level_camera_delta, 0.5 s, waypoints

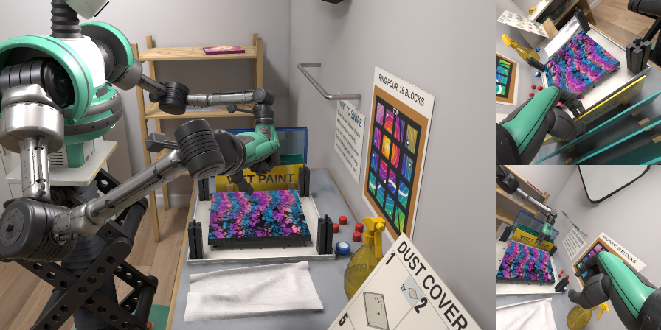R 5 314 685, 22 88 42, 41 -47 78, 17, tips 15 24 124, 16 69 126, 7 44 74, -10 40 66, -21 39 60. L 32 515 1208, -1 99 16, -4 -16 99, 14, tips 15 -32 124, 24 -62 126, 6 -62 125, -10 -40 66, -21 -39 59. Base. Camera 613, -1 39 92, 100 2 0

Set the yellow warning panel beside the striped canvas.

R500500500500500500499t501500500i500500500m500500500r500500499l500500500 L500500500500500500487t500493501i500509500m500507501r500500500l500500500 B500500500
